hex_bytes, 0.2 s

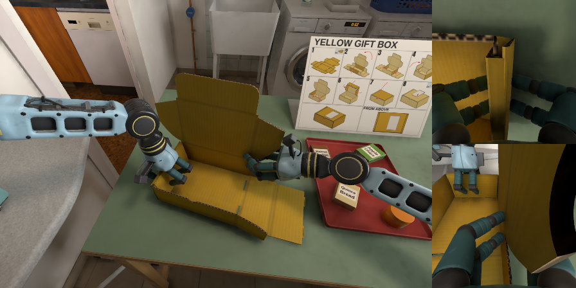R 90 419 333, -85 36 39, 40 -6 91, 0, tips 19 -4 129, 19 8 130, -19 6 130, -19 -6 131. L -126 486 311, 15 99 -6, -94 16 31, 16, tips 19 16 107, 19 -17 107, -19 -17 107, -19 14 105. Base. Head 2 47. Camera 493, 0 73 68, 100 0 0

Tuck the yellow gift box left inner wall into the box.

800800800800800800FFF800800800800800800800800800800800800800805801800800800FFF8007F37FD8008137F18008008008007ED7FA800800800800800
